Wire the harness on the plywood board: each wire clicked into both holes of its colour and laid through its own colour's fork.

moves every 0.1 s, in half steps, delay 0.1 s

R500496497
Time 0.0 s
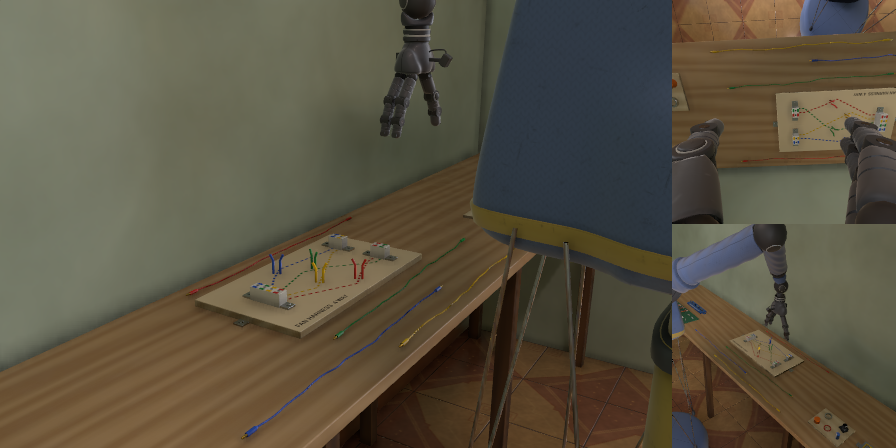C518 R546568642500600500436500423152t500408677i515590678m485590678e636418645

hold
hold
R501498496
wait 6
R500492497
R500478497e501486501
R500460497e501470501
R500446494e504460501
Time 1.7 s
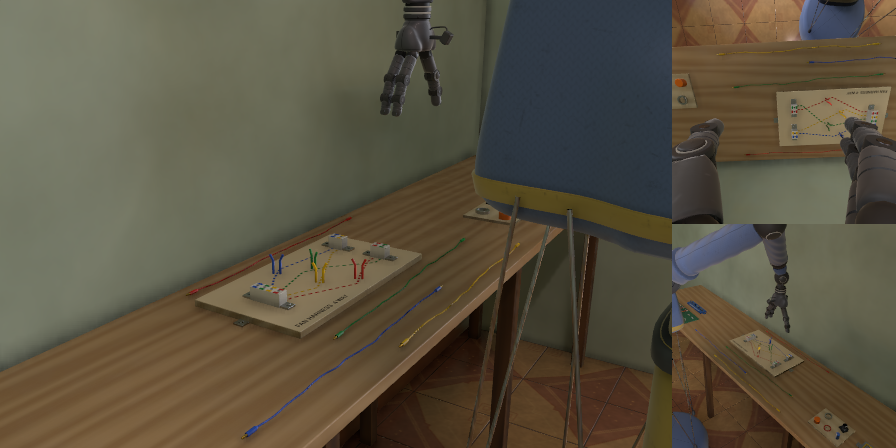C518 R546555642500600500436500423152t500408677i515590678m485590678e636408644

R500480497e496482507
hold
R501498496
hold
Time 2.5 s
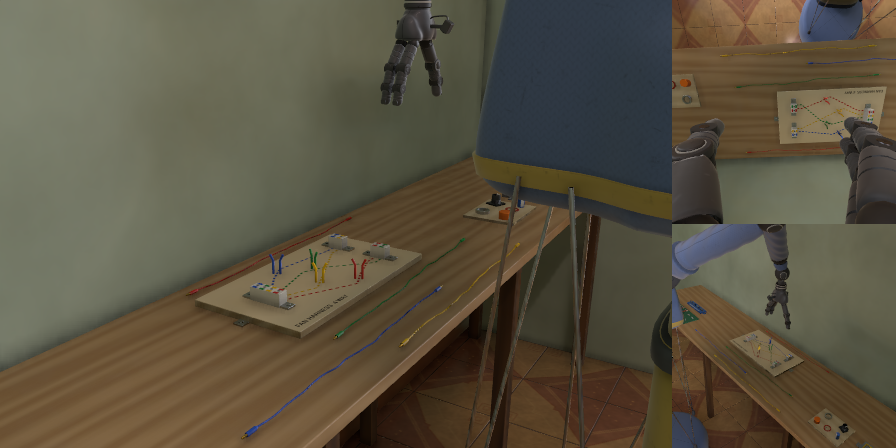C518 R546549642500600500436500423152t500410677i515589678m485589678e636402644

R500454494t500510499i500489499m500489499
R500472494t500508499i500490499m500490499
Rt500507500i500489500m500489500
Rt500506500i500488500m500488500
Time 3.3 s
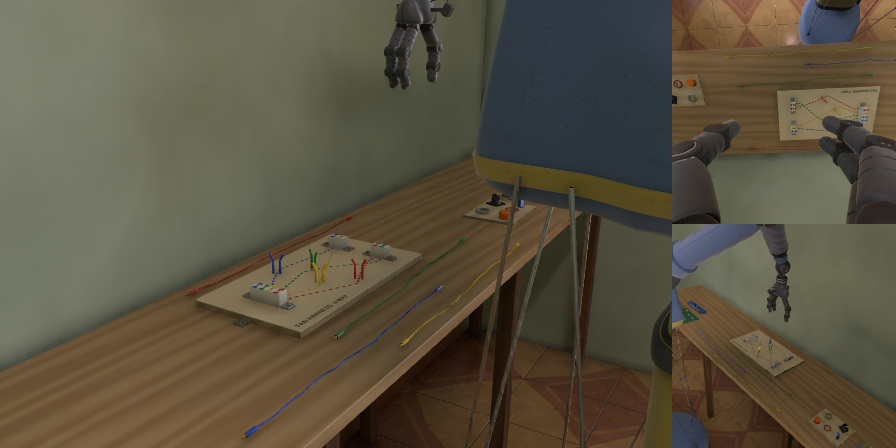C518 R546542642500600500436500423104t500432677i515558678m485558678e639397641

R501492493t500509500i500488497m500488497
Rt500509500i500488491m500488491
Rt500509500i500487486m500487486
Rt500509500i500488486m500488486
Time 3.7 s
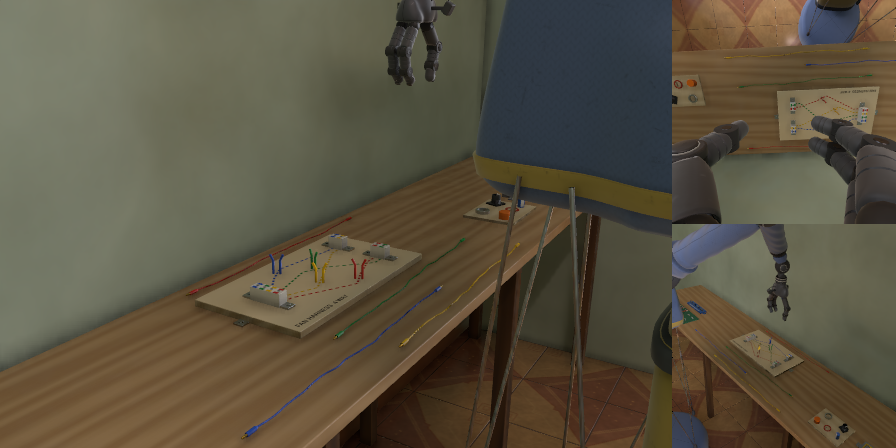C518 R546541641500600500436500423077t500443677i515542672m485542672e640397641

Rt500511496i500489491m500489491
Rt500512490i500490495m500490495
Rt500512485i500492498m500492498
Rt500512486
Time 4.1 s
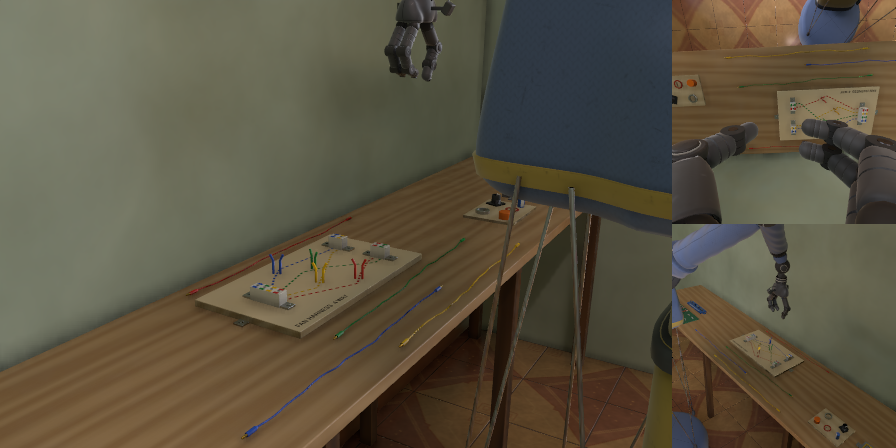C518 R546541642500600500436500423048t500457670i515528660m485528660e640397641

R503496497t500510491
R504496501t500508496i500499500m500499500
R506496502t500506499
R507494504501498501500t500505500
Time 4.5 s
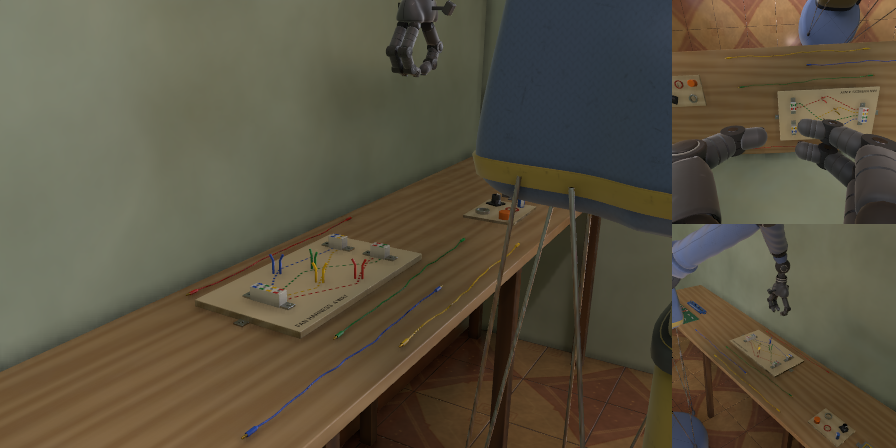C518 R546541642500600500436500423033t500470658i515525660m485525660e640397641

R509494505t500501500
R512492508t500502500
R513492509501500501500
R515492510501498501500
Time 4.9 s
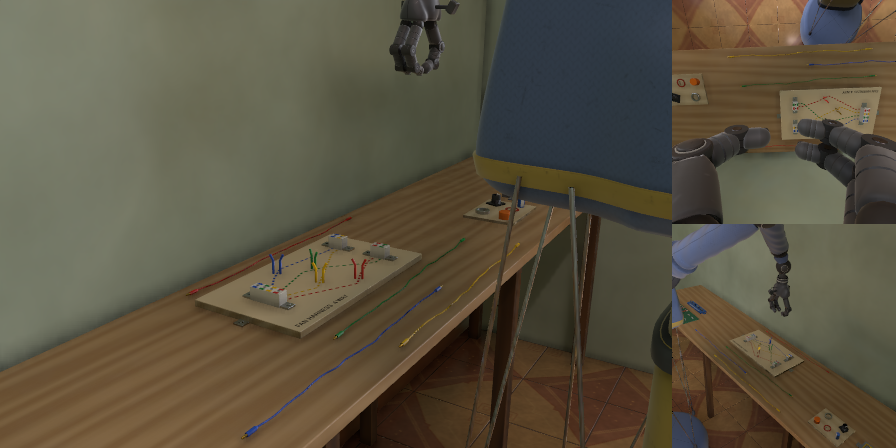C518 R548540644499600501437500423029t500473658i515525660m485525660e643397641

R516494512
R518492513501498501500
R519492514500496503500
R524492516500496503500
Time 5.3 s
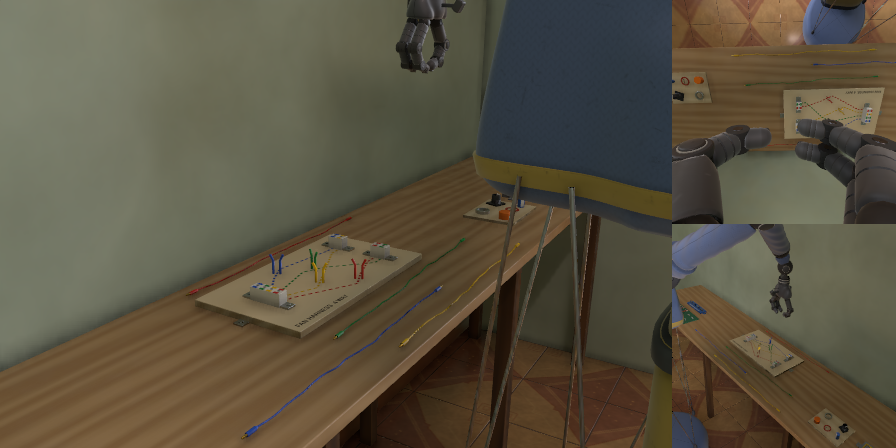C518 R552539648498600501438500422029t500474658i515525660m485525660e648398640

R525492517
R525492517501496501500
R525494517501496501500
R528494517502496504500
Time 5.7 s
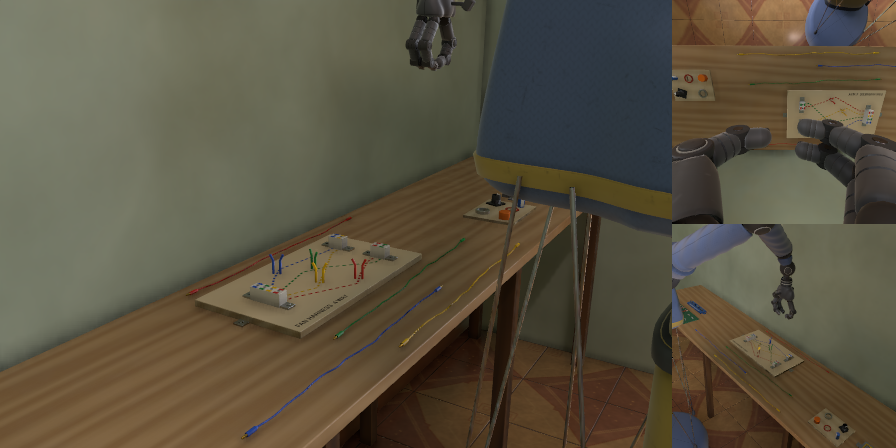C518 R557538652496600501440498420029t500474658i515525660m485525660e656400640

R529494518502496504500
R532496518500494503500
R531496517501494501500
R531498517500494503500
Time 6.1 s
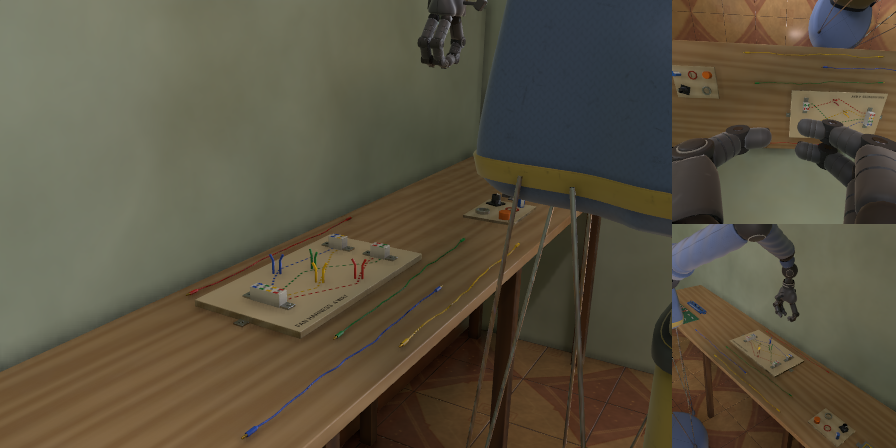C518 R564538657493600501443497418029t500474658i515525660m485525660e666404639

R532500515500494503500
R534502516500494503500
R533502514500494503500
R533504514502492504500
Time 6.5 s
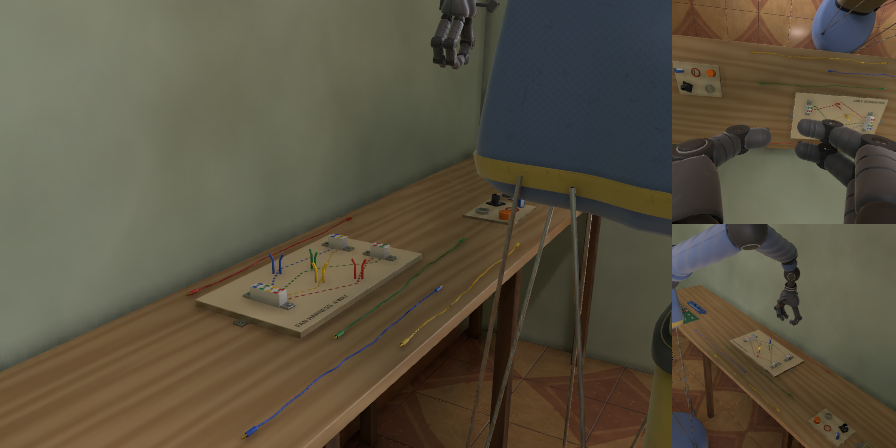C518 R570539661491600500447495415029t500474658i515525660m485525660e675408638

R533508511500490506500
R532510509499490504500
R530512508499490504500
R529514507499490504500
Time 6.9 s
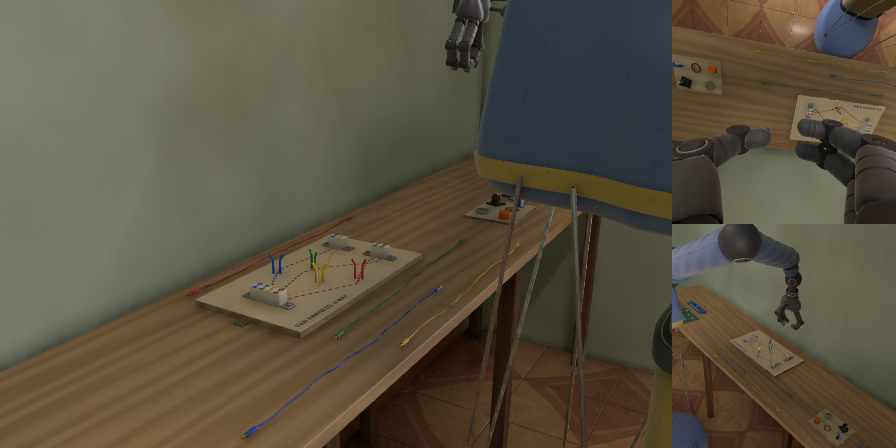C518 R577541664487599499453493412029t500474658i515525660m485525660e686415637

R529516504499488504500
R528518501499488504500
R524520500499488507500e545556497
R521524497499486507500e545566500
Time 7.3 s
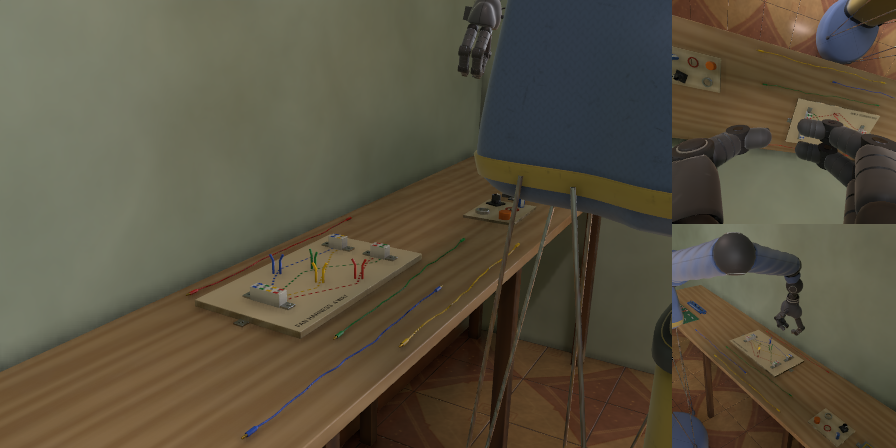C518 R583545665483599496461490408029t500474658i515525660m485525660e694423636

R518526495499484507500e537562501
R514528494499484507500e531562501
R509528492499484507500e531566501
R505532488499482507500e527570503
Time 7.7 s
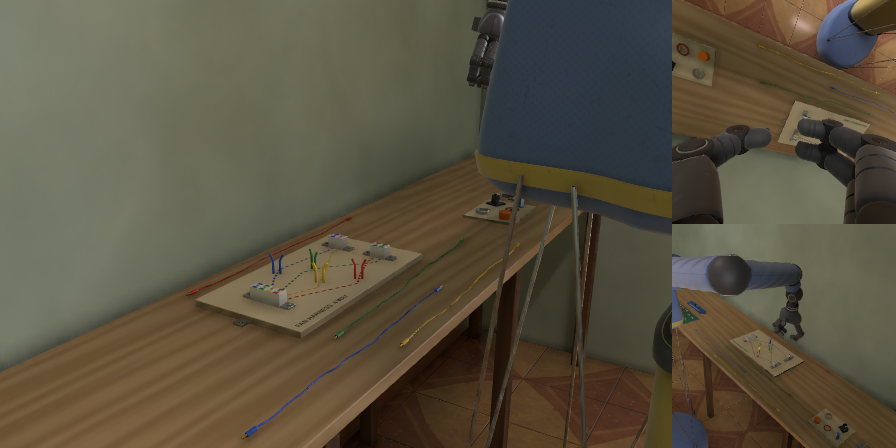C518 R587551665478597493473487405029t500474658i515525660m485525660e703435635

R502532486498480509500e521568503
R498534482498480509500e521570503
R493534481498480509500e517574505
R487538478498478509500e509576508
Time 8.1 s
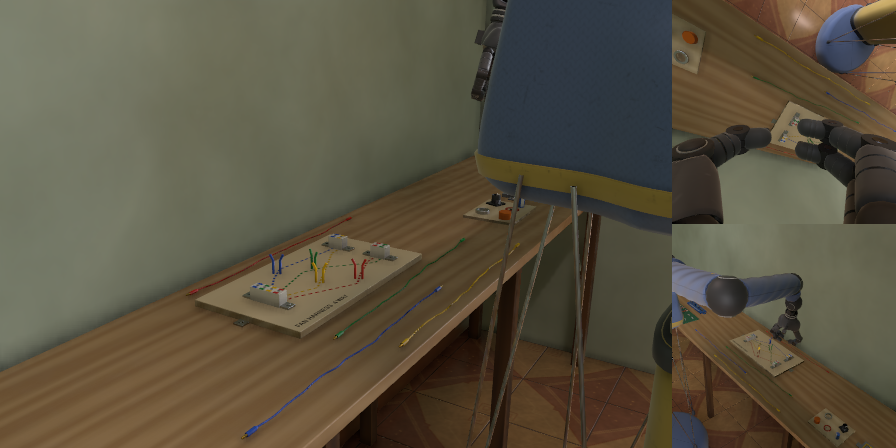C518 R587559662473596488488484402029t500474658i515525660m485525660e708449636

R483536477499476510500e505576507
R477536474499476510500e501570508
R473536470499474510500e496570510
R468536469501474511500e491570510
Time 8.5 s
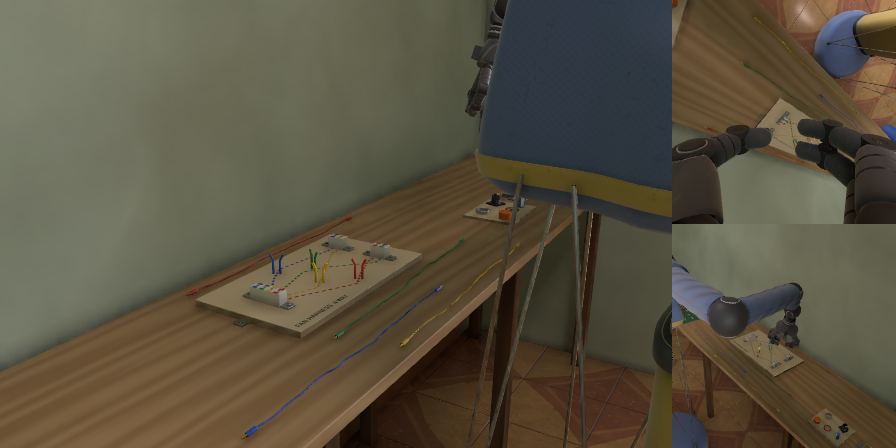C518 R583567658469593481506482402029t500474658i515525660m485525660e710465637

R463536467501472511500
R457532464501470514500
R455534460499470513500e478566513
R454528462501470511500e470562516
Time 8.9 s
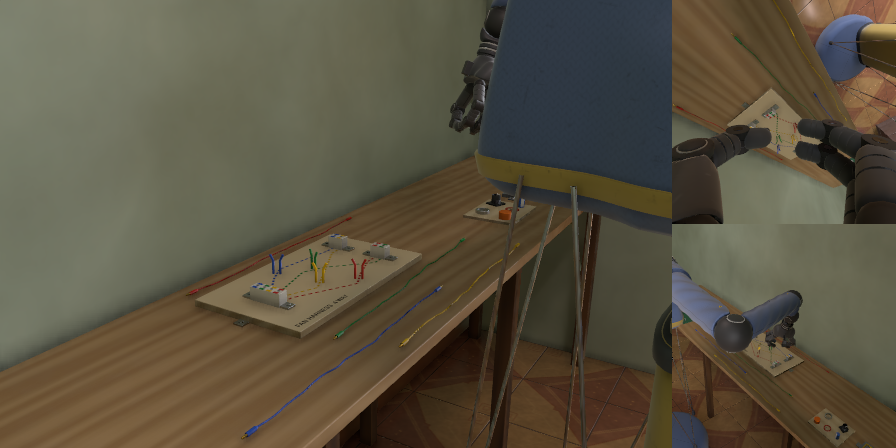C518 R575575651466591475528484405029t500474658i515525660m485525660e707481640

R447526458502468513500e463564518
R442526457504466514500e461560516
R442524454504466514500e458558517
R439518454504466514500e456554517
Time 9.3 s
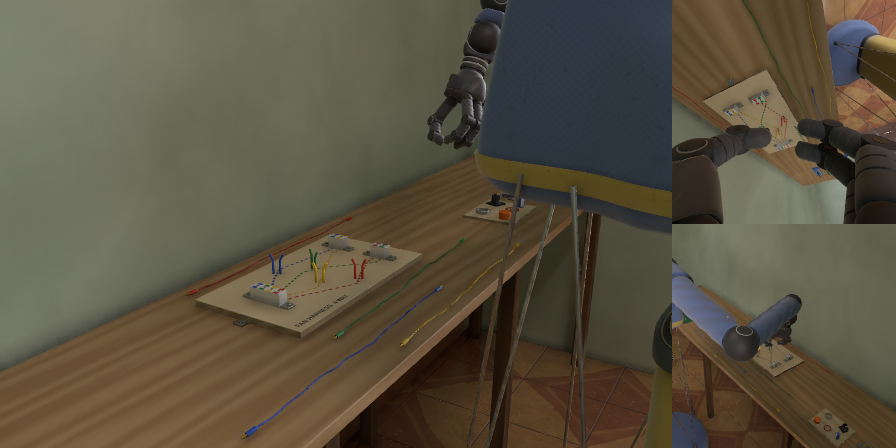C518 R563582643465588468551489415029t500474658i515525660m485525660e699494643

R438516453504466514500e449552519
R436514451505464515500e443546519
R435512450505464515500e440542519
R435508447505464515500e435540519
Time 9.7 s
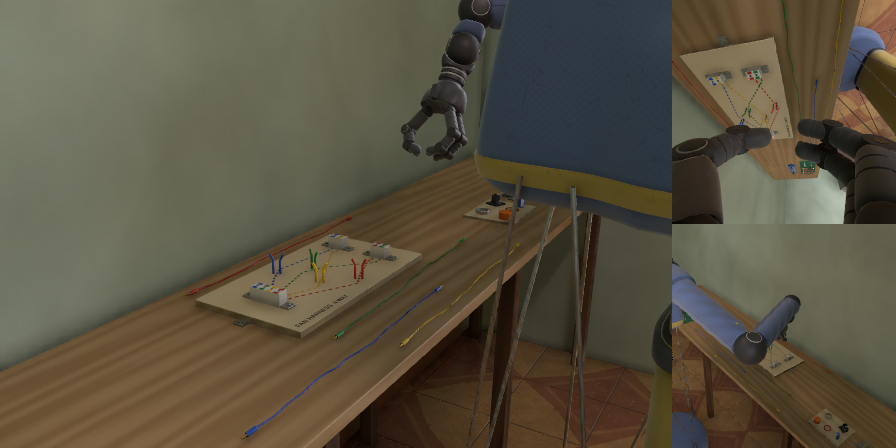C518 R550586633465585461572498431029t500474658i515525660m485525660e688506647

R435504447506462514500e432536520
R435502447508462515500e429530520
R435500447508462515500e429524520
R439498448509462514500e427520518
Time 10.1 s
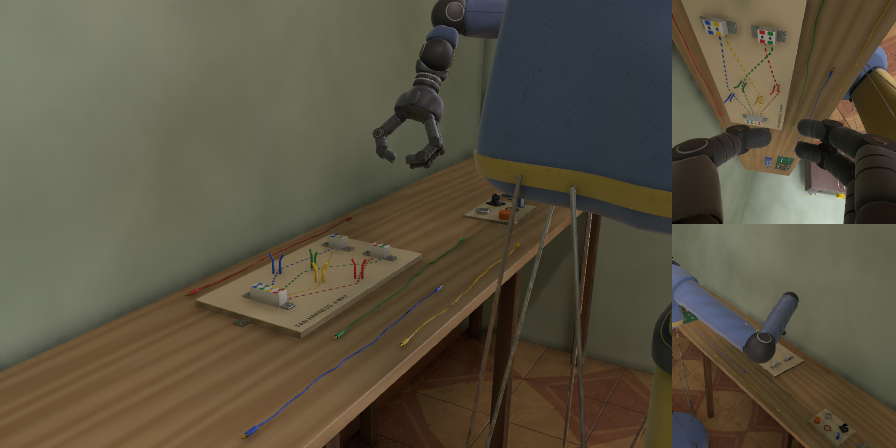C518 R536587622468583455588509453029t500474658i515525660m485525660e673513652

R442496451508464512500e427510518
R444496455508468512500e429504517
R448496459508470509500e433502515
R454494464509474508500e436494515
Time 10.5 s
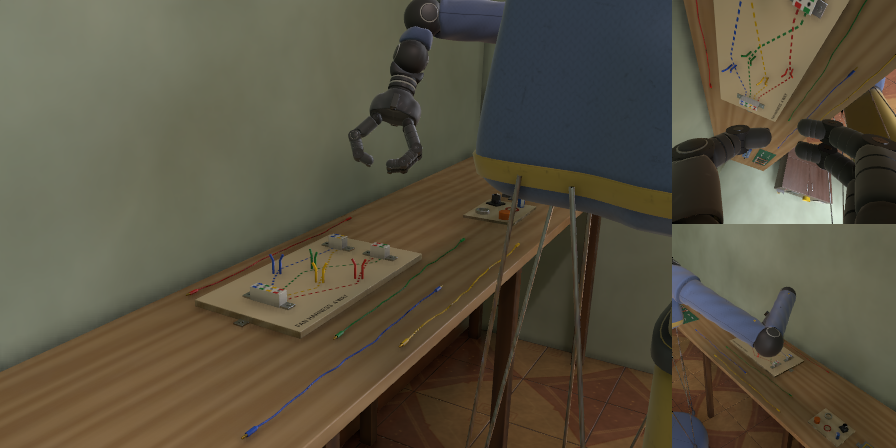C518 R523587613472583452596519478029t500474658i515525660m485525660e657516656

R457494470507478507500e440490513
R460496473507480507500e446484513
R462496474509480505500e446480513
R466494478509480505500e444476512
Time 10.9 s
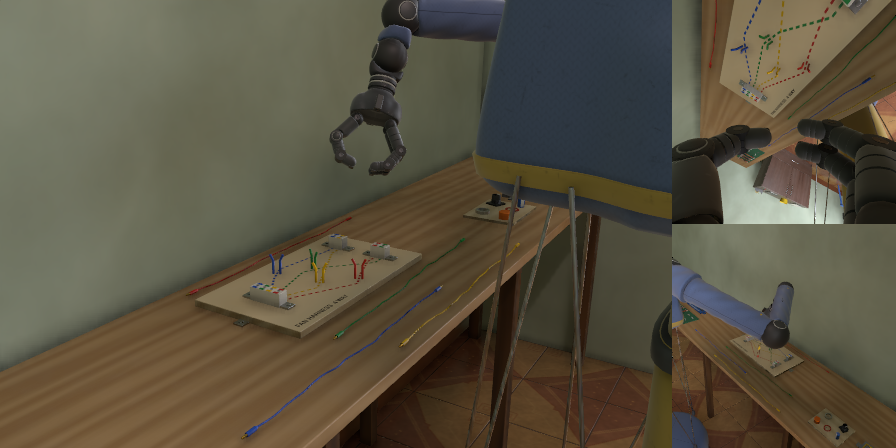C518 R514587607476585453597525495029t500474658i515525660m485525660e643515659

R466494478510480504500e447472512
R468494482510480504500e448472510
R469494483510480504500e450472509
R472494486509482502500e452468508
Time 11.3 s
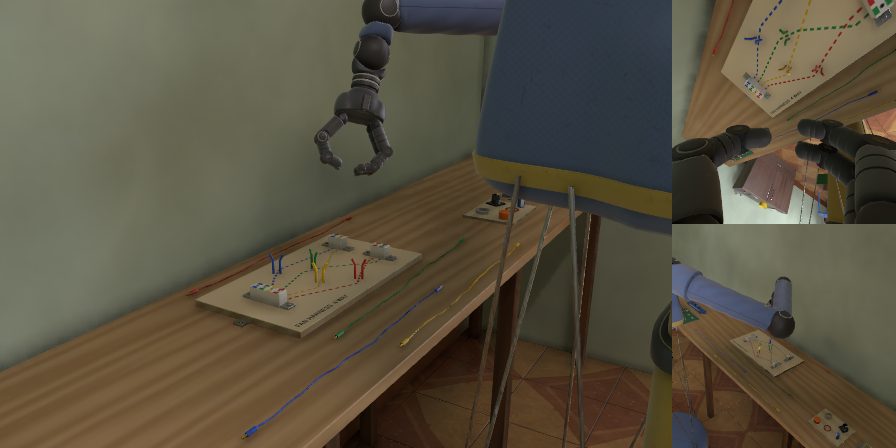C518 R507586604481587455596527511029t500474658i515525660m485525660e631509661

R474494485510482504500e451466507
R475494489511482502500e452468506
R477492490511482502500e451466504
R478492494511484502500e453462504
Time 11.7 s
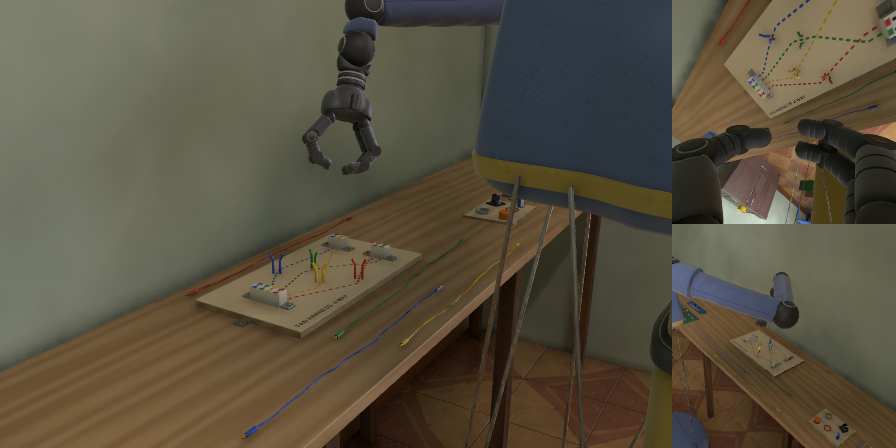C518 R502586602485590459592528526029t500474658i515525660m485525660e620502663

R480492496511484502500e458464503
R481492497510484501500e456462501
R483492498511484499500e459458501
R483492501513484501500e460462500
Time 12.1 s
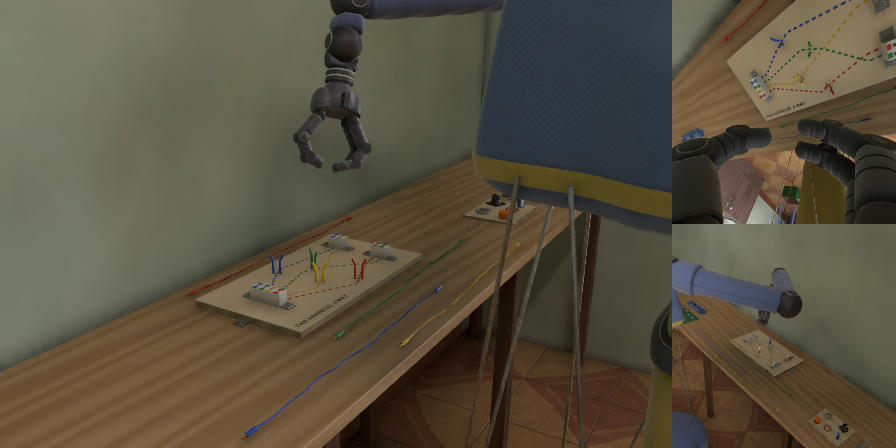C518 R498585601488593464588526539029t500474658i515525660m485525660e611494664

R485490502513484501500e466460499
R486490504511486499500e464458498
R488490505511486499500e466462496
R488490508511488499500e469464496
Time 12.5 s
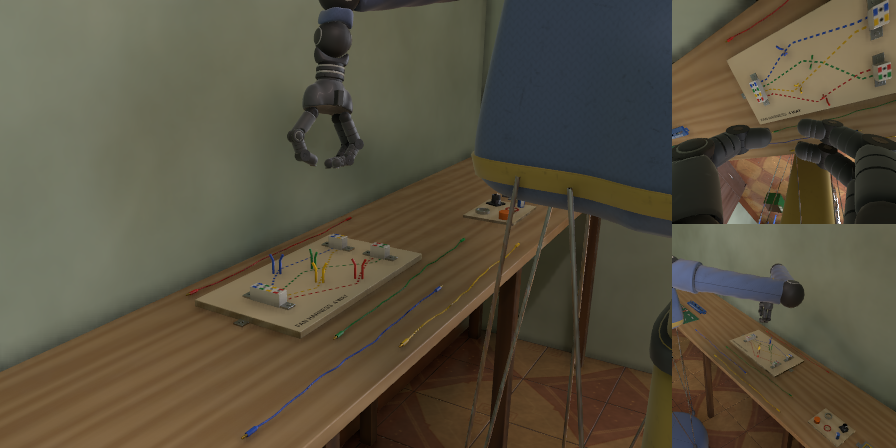C518 R494584603492595471583522551029t500474658i515525660m485525660e602485663

R489490509511488499500e471462496
R491490508511488499500e471462496
R489486509511488499500e473460495
R492490512511490499500e477462496
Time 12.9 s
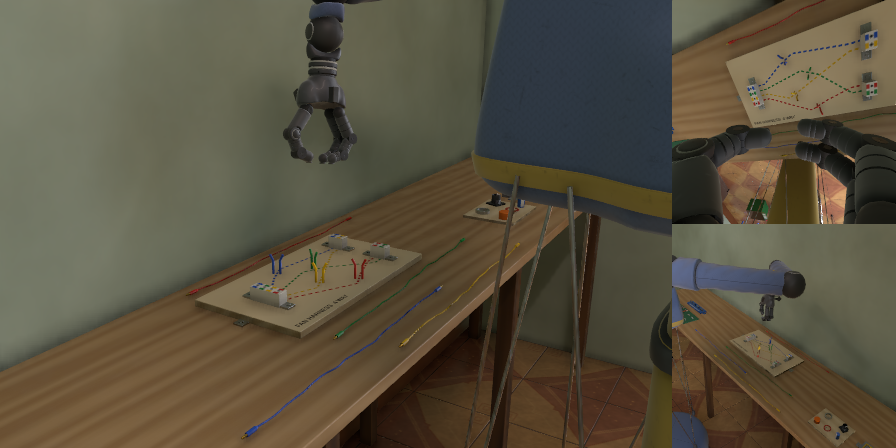C518 R492582606494597478578518560029t500474658i515525660m485525660e596477662

R492488512508490499500e481464494
R492484512508490499500e478462494
R498494511510490498500e481472494
R494484513511492499500e480466493
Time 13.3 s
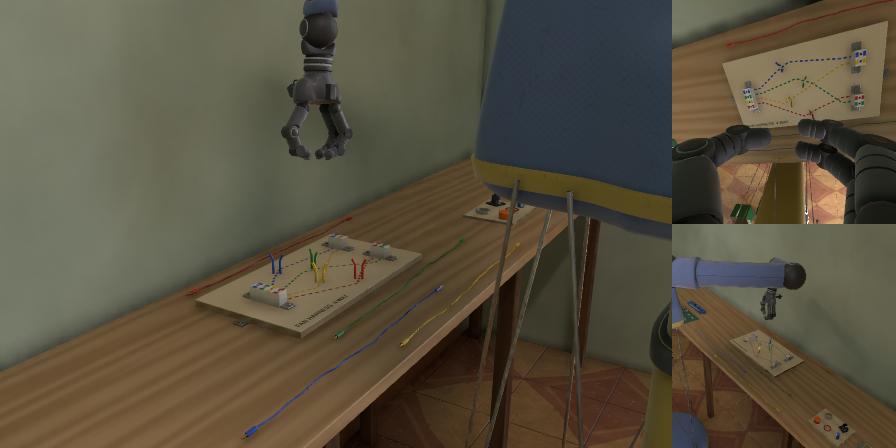C518 R491580609496599484574513566028t500474658i515525660m485525660e591469661

R497492513510492498500e484474494
R494486513508492499500e483474493
R497490513508494499500e487476494
R498488511508494499500e485476492
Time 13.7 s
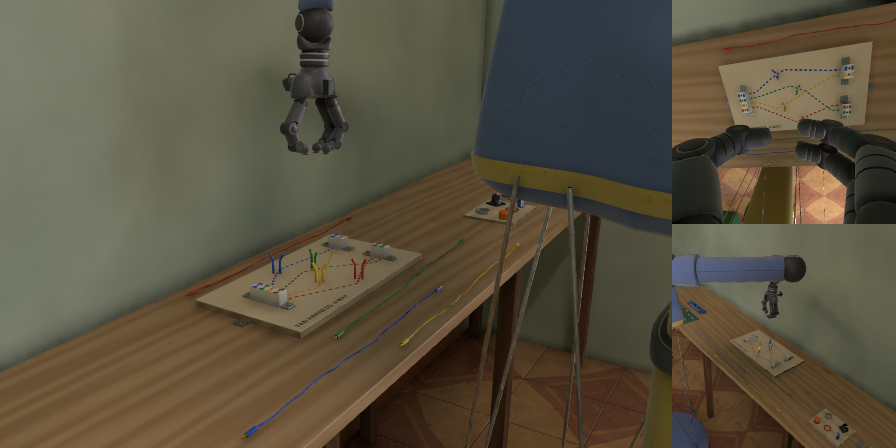C518 R489578613498599490570509571028t500474658i515525660m485525660e587462660

R496488510507494498500e485478492
R498488509507494498500e491478495
R498490509506496500500e490482494
R499490507506496500500e491488495
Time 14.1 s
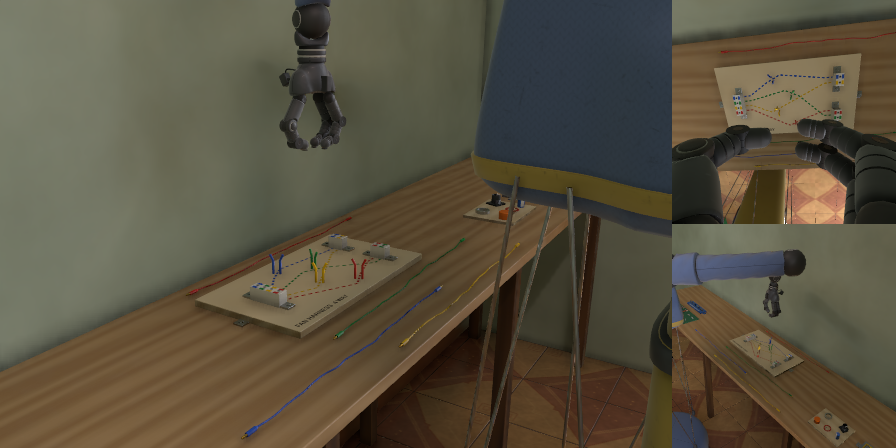C518 R489577616499600495567504574028t500474658i515525660m485525660e585456658

R499490507504496498500e493486496
R499492507504496498500e491488495
R498492506e497490497
R500494503503498500500
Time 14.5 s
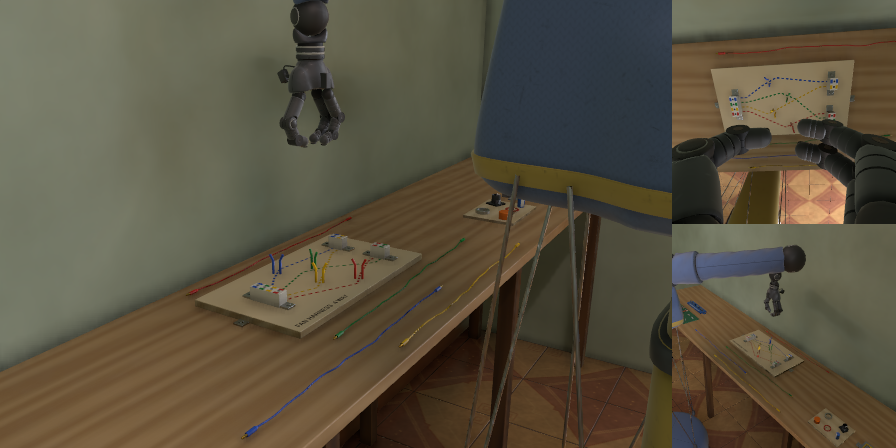C518 R488575618500600498565502576028t500474658i515525660m485525660e583453657

R500494503503498500500
R500494500503498500500
R500494500
hold
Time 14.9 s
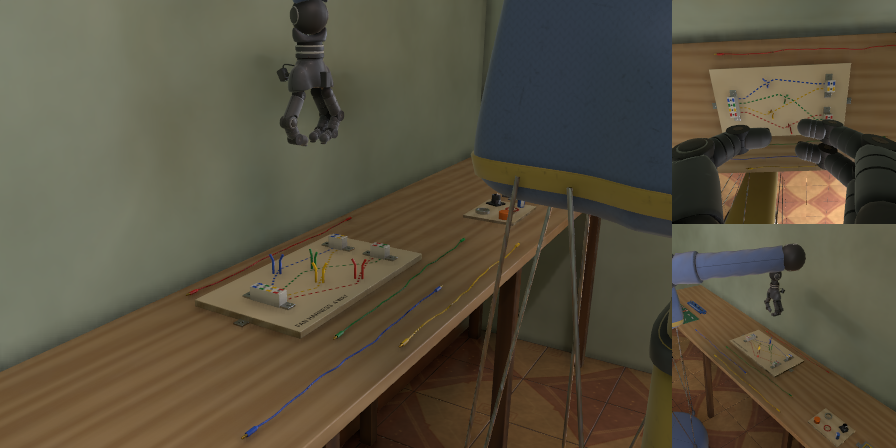C518 R488575619500600499564501577028t500474658i515525660m485525660e583451657

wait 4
R500498497
hold
R500498497
hold
hold
B498498502
B491490509
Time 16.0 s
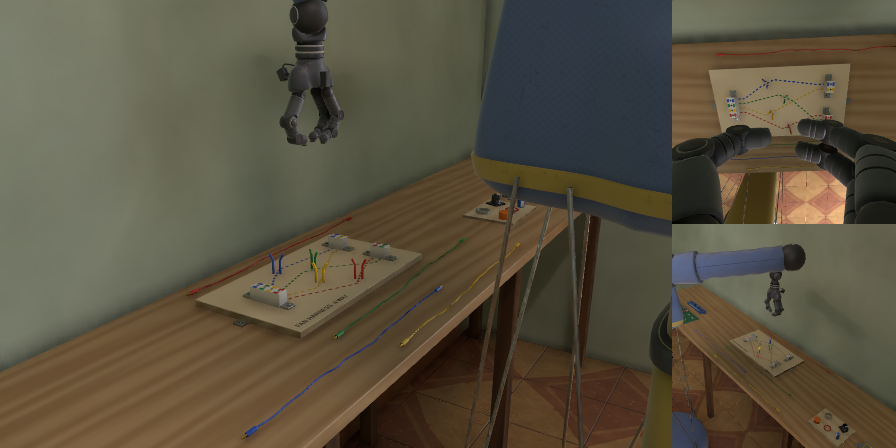C518 R488575619500600499564501577028t500474658i515525660m485525660e583451657

B480479519
B471469527
R510494498501500501500 B466463531
B467464530
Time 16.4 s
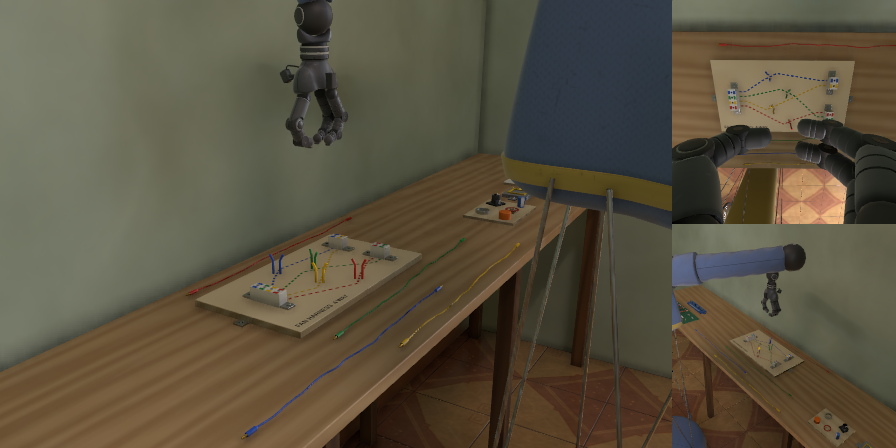C518 R493575614500600499559500581028t500474658i515525660m485525660e585451657

B474471525
R489502494 B485483515
hold
hold
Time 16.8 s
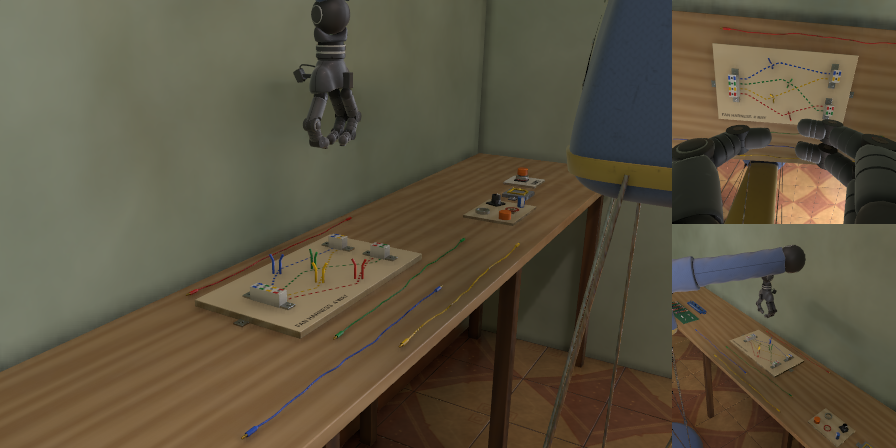C518 R498574610499600500554501584028t500474658i515525660m485525660e586451657

hold
hold
hold
hold
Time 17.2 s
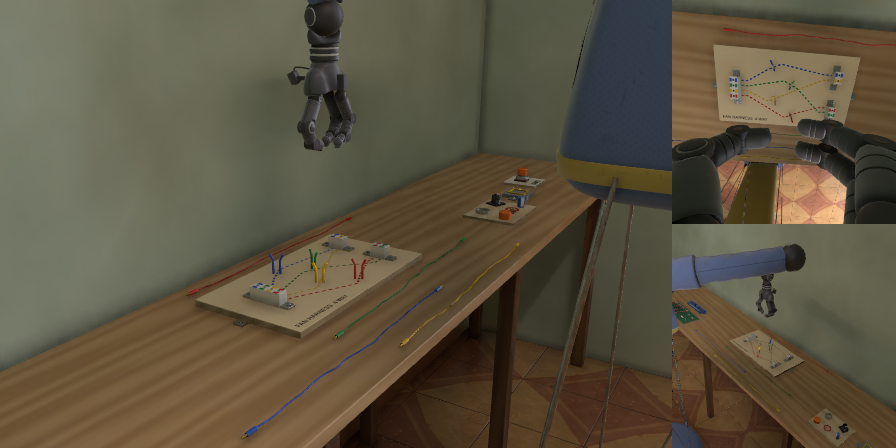C518 R497575609500600500554500584028t500474658i515525660m485525660e586451657

hold
hold
hold
hold
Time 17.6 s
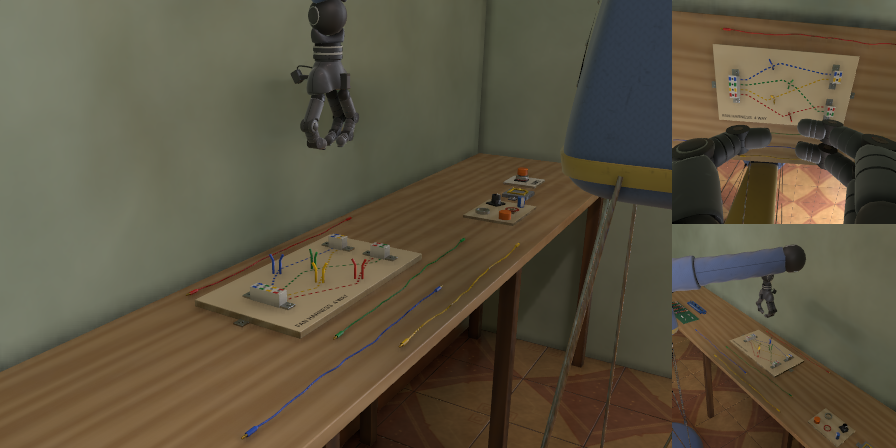C518 R497575609500600500554500584028t500474658i515525660m485525660e587451658

R520512496500522500500
R540526494500548500500
R552538492500570500500
R552542492500586500500e530546519
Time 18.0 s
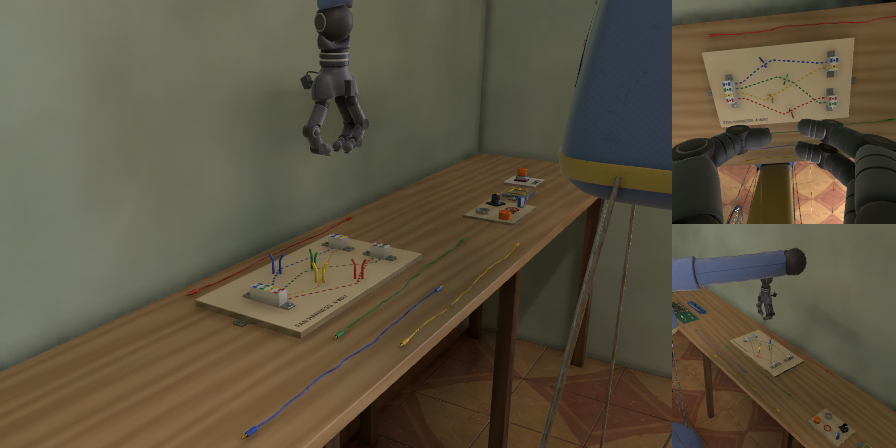C518 R502579609500600500572500570028t500474658i515525660m485525660e589454659

R550542490500594500500e533544519
R546538491500596500500e534542518
R543534491500596500500e533542516
R542530493500594500500e530540513
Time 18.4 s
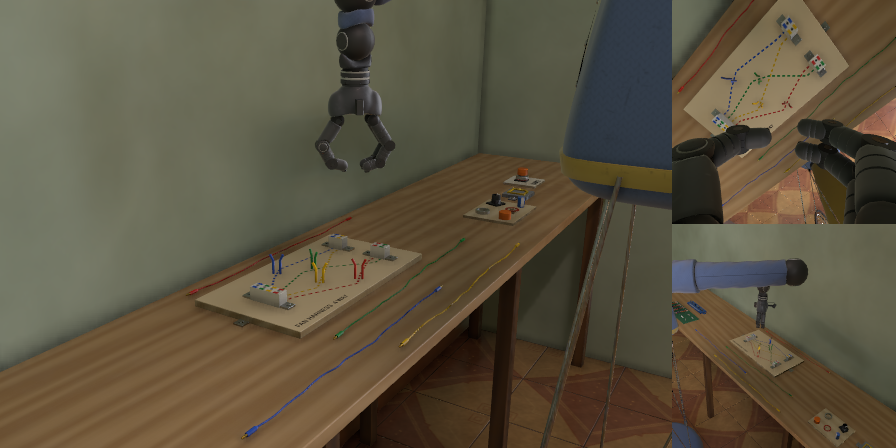C518 R512588608499600500600501509028t500474658i515525660m485525660e596463663

R542530493500596500500e529536512
R542532493500596500500
R539528492499596499500
R537528494499596499500
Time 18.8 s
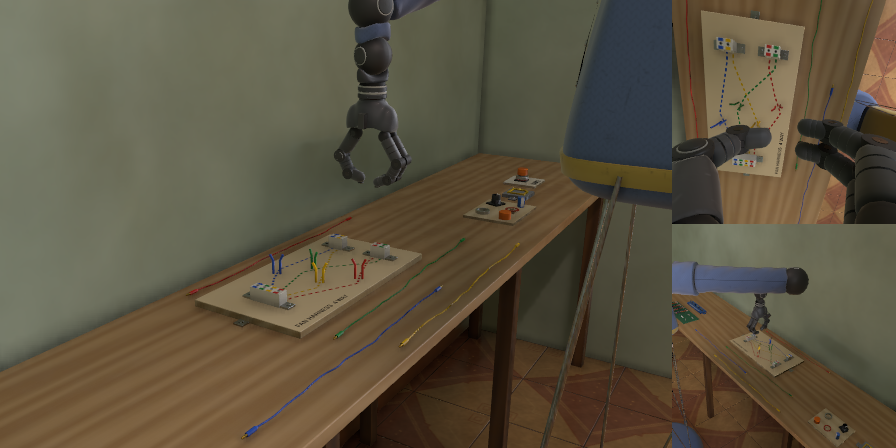C518 R521595607499600500582501443028t500474658i515525660m485525660e602470666

R536528492500596500500e525534507
R537528494501596499500e529530509
R536528492500594500500e527530506
R536528492500594500500
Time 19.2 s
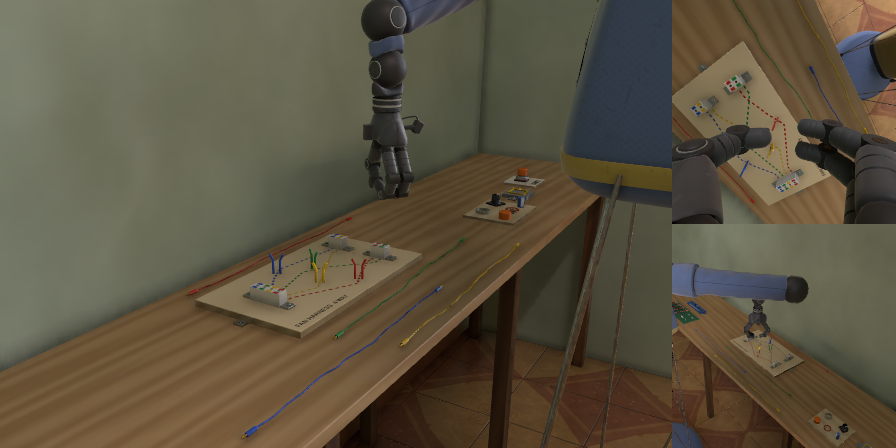C518 R529601606500600500526500403028t500474658i515525660m485525660e607477668

R537528494500596500500
R537528494499598499500
R539530492499596499500e531528505
R540530494500596500500
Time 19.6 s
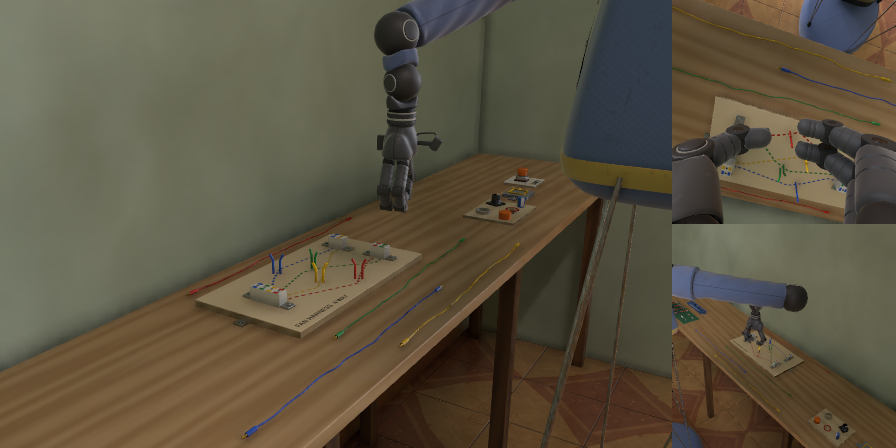C518 R536608605500600500458500409028t500474658i515525660m485525660e613485669

R540530494500596500500
R542532493500596500500
R544534493500596500500e541530504
R547536490500594500500e540528502
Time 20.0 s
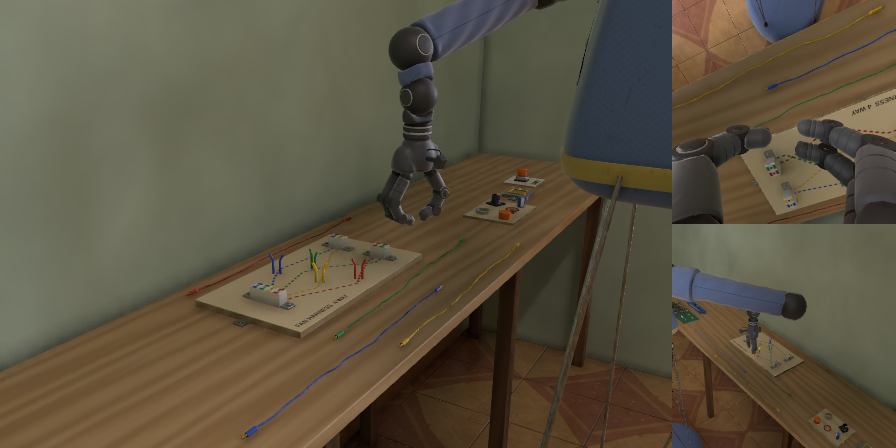C518 R545615604500600500409500458028t500474658i515525660m485525660e620491670

R549538492500592500500e545530503
R554542492500588500500e549532502
R546536494500568500500
R534526494500546500500
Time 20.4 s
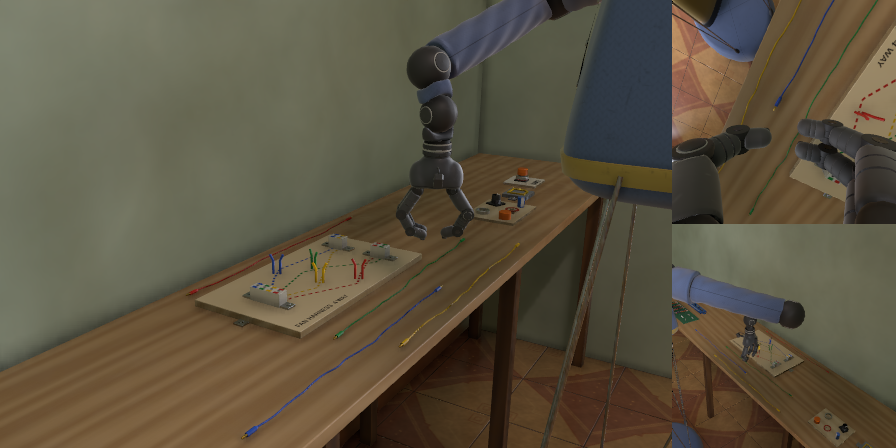C518 R555624603500600500402500521028t500474658i515525660m485525660e628497670

R519512494500522500500
hold
hold
R492526485500500500500
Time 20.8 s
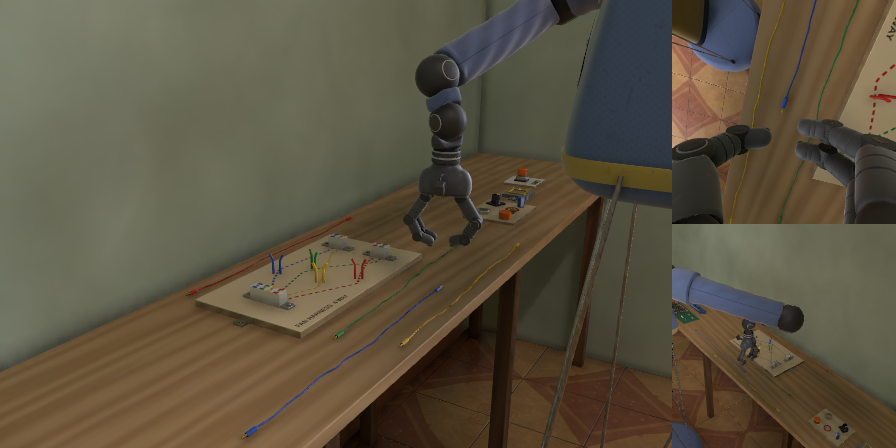C518 R559627603500600500406500535028t500474658i515525660m485525660e632500670

R487554474
R486574467e463548485
R486574469e464544484
R490564477500502500500e481542488
